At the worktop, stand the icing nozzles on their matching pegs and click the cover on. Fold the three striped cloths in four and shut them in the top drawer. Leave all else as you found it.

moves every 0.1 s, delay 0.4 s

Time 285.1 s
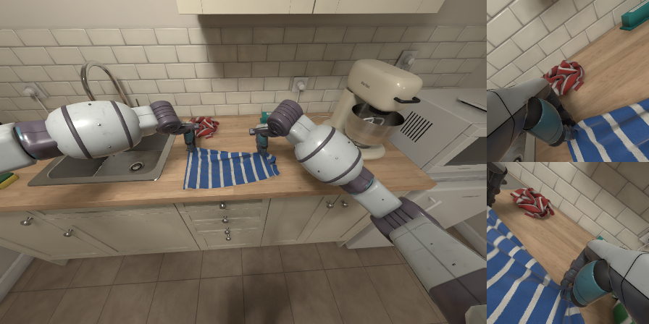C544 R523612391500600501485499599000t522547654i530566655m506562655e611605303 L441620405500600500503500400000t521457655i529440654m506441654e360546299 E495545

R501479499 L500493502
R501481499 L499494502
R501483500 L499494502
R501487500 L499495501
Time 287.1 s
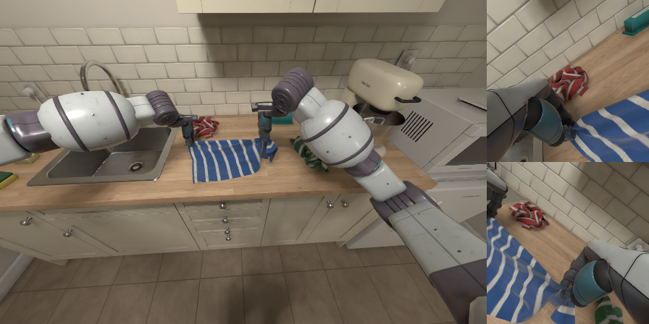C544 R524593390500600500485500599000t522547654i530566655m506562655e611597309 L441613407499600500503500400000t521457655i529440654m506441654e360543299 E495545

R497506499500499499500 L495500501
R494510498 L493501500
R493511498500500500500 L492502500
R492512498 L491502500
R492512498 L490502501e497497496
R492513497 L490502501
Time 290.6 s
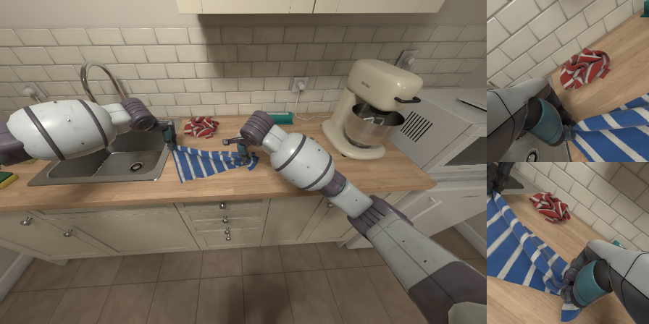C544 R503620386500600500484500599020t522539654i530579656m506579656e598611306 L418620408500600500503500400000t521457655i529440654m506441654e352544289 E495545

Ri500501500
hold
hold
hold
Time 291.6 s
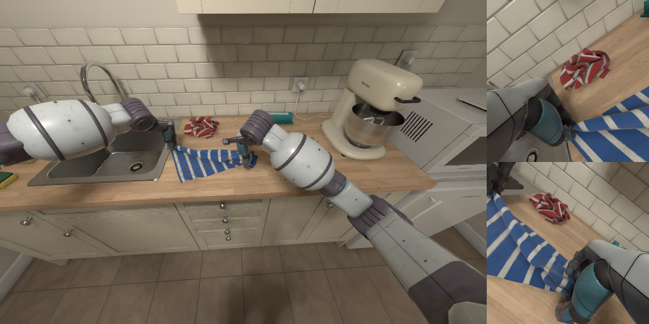C544 R503618386500600500484500599064t521515653i530600655m506600654e598610307 L418620408500600500503500400000t521457655i529440654m506441654e352544289 E495545

R509488506
R513490508
R515492508
R515493508
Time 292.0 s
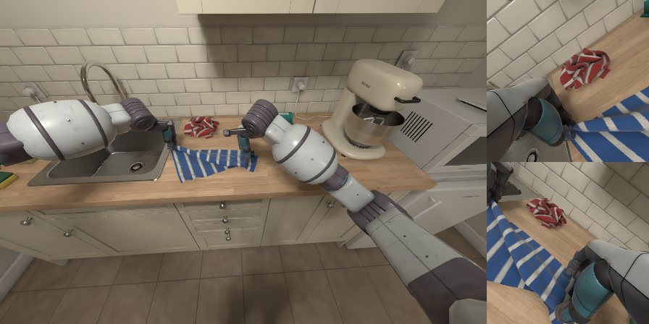C544 R504611387500600500484500599064t521515653i530600655m506600654e598607309 L418620408500600500503500400000t521457655i529440654m506441654e352544289 E495545

R513495508
R510497506
R505499503
R502500501
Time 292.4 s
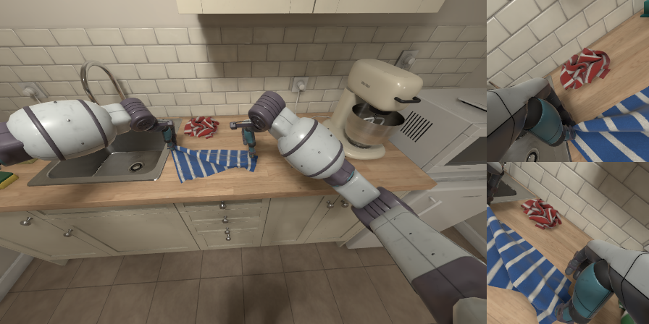C544 R510607390500600500484500599064t521515653i530600655m506600654e601604310 L418620408500600500503500400000t521457655i529440654m506441654e352544289 E495545

hold
hold
R497506503498500500500
R495512506496501499500
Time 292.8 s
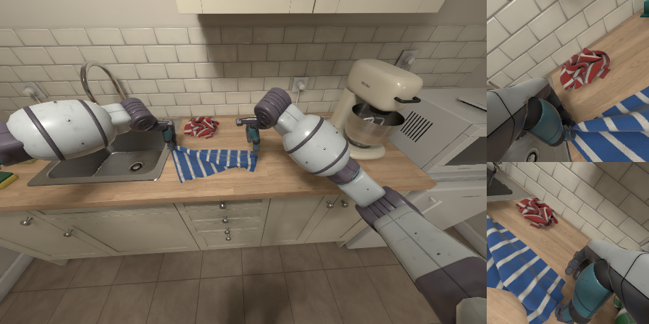C544 R513606392500600500484500599064t521515653i530600655m506600654e603604309 L418620408500600500503500400000t521457655i529440654m506441654e352544289 E495545

R493518509494502499500
R493520511493502499500e487499508
R494520509492502498500
R496517507493502498500
R498515503496501499500
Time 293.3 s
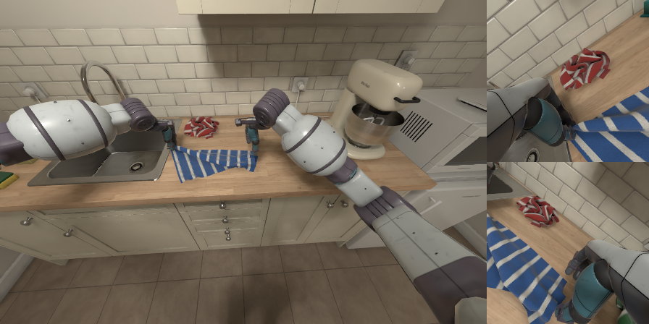C544 R512610394501600496485504599064t521515653i530600655m506600654e599604311 L418620408500600500503500400000t521457655i529440654m506441654e352544289 E495545

R500514502
R500513501
R500512500
R500510500
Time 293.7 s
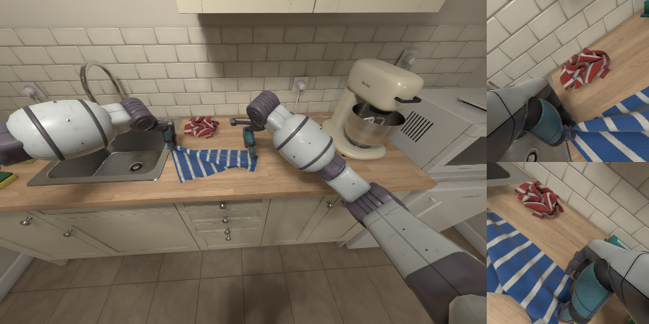C544 R510617396502599485488515598064t521516653i530600655m506600654e595604313 L418620408500600500503500400000t521457655i529440654m506441654e352544289 E495545

R500507500
R500504501
R500504500
hold
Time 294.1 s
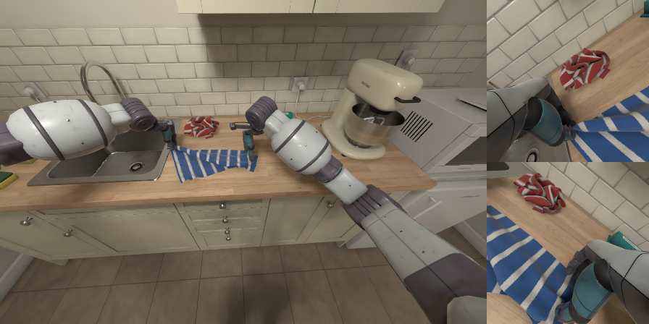C544 R510623397503599485488516598064t521516653i530600655m506600654e595606312 L418620408500600500503500400000t521457655i529440654m506441654e352544289 E495545

Ri500501500
R500503500499500500500
hold
R500503501i500502500m500501500
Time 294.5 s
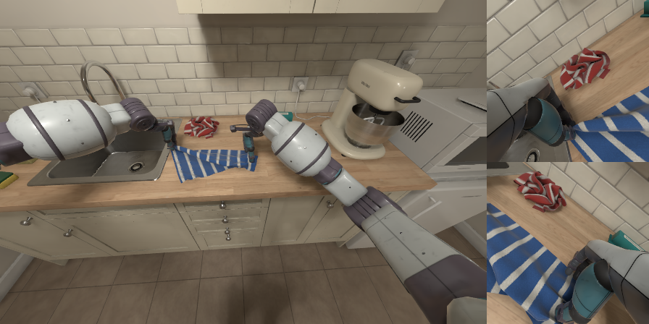C544 R510624397502599486488515598064t521516653i530599655m506600654e595607311 L418620408500600500503500400000t521457655i529440654m506441654e352544289 E495545

R500503507
R499503514
R499503519i500503500 L500501501
R499503520i500504500m501502501
R500503520
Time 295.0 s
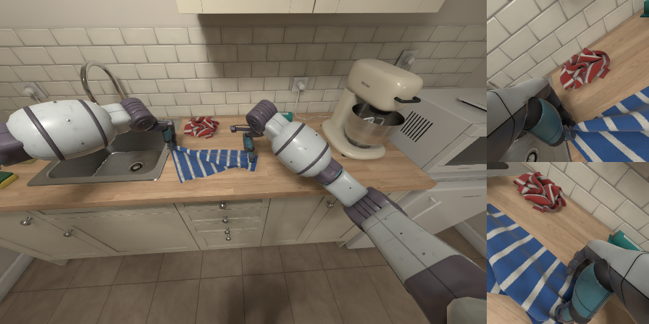C544 R510624398502599486488515598063t521515653i530599654m506599654e595606312 L418620408500600500503500400000t521457655i529440654m506441654e352544289 E495545

R500503519
R500503519i500504501m500503501
R499503519
R500503519m499503501e493492508
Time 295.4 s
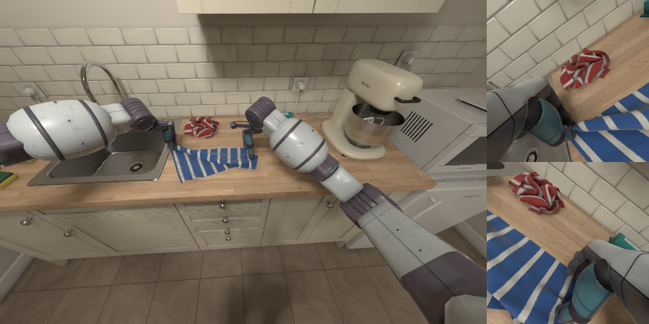C544 R510624405502599485488515598063t521515653i530599654m506599654e592604315 L418620408500600500503500400000t521457655i529440654m506441654e352544289 E495545

R500503519i500504500e493492508
R500504520e492493508
R499504518
R500503512
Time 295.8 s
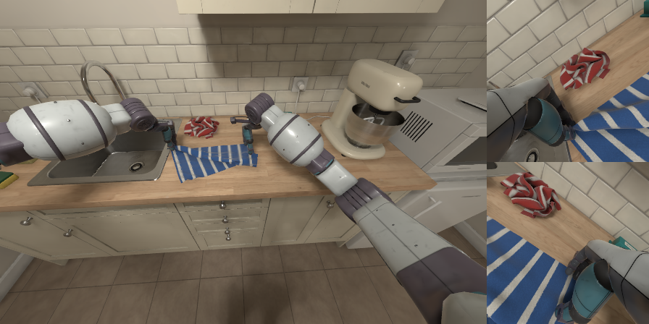C544 R509624413502599485488515598064t521515653i530599655m506600654e588602318 L418620408500600500503500400000t521457655i529440654m506441654e352544289 E495545

hold
hold
Ri500502500
hold
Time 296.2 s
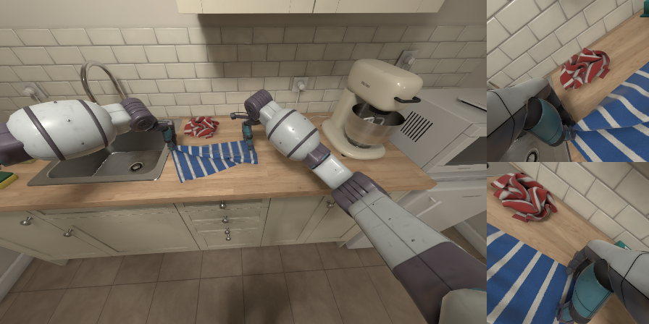C544 R509624419502599485488515598064t521516653i530601655m506600655e586599321 L418620408500600500503500400000t521457655i529440654m506441654e352544289 E495545

hold
Ri500501500
hold
R501505500501500500500
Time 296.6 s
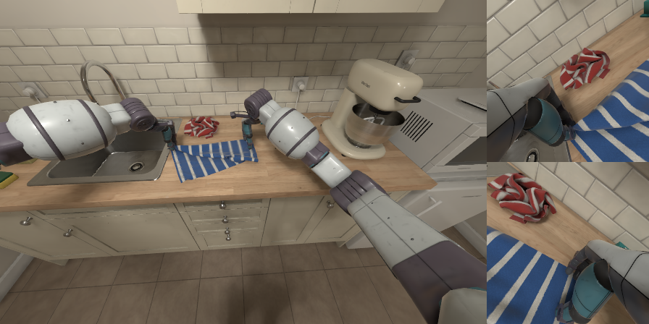C544 R509624420502599485488515598065t521515653i530601655m506600655e585599321 L418620408500600500503500400000t521457655i529440654m506441654e352544289 E495545

R501506499503500501500i501500500
R501508499505500501500m500503500
R501509499506500501500
R501509499506500501500
R500510499505500501500i500501500
R500509499503500501500m500503501
hold
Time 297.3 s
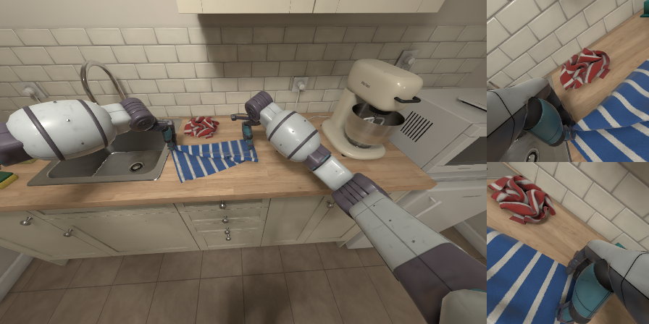C544 R509624421501600492488508599064t521515653i530600654m506600654e588602318 L418620408500600500503500400000t521457655i529440654m506441654e352544289 E495545

R501507500499500500500i499501501
hold
Rm500502502
Rt500503500i500497500m500498501
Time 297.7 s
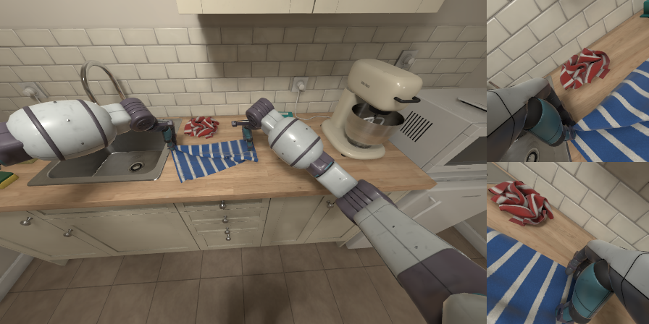C544 R509625421500600500488500599064t521515653i530600654m506600654e590604316 L418620408500600500503500400000t521457655i529440654m506441654e352544290 E495545

Rt500505500i500495499m500496500
Rm500495500
Rt500505500i500495500
Ri500495500m500496500
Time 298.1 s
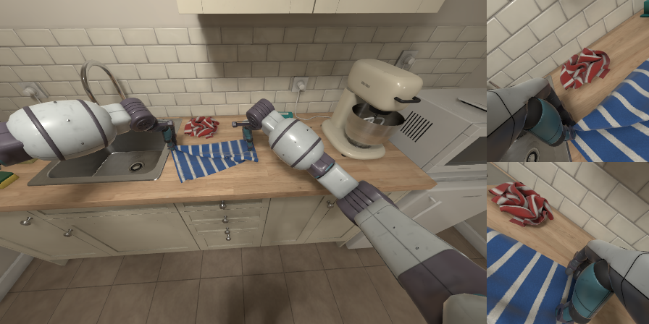C544 R509625420500600501488499599064t521516653i530600655m506601654e591604316 L418620408500600500503500400000t521457655i529440654m506441654e352544290 E495545

Rt500504500m500496501
Rt500504500i500495500m500496501
Ri500495500m500496501
Rt500504500i500495500m500496500
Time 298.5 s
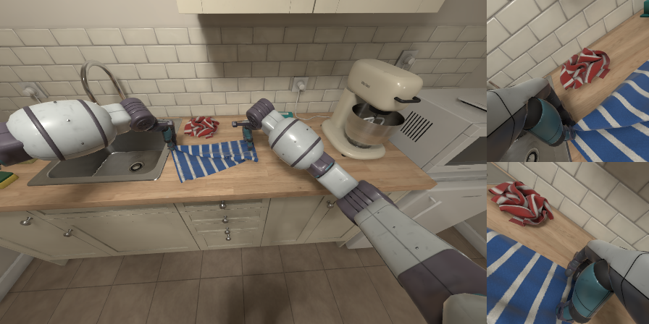C544 R509625420500600501488499599055t521520653i530595655m506596654e590604316 L418620408500600500503500400000t521457655i529440654m506441654e352544289 E495545

Rt500504500i500495500m500496500
Rt500504500i500495500m500496500
Rt500505500i500495500m500496501
Rt500505500i500494500m500496501
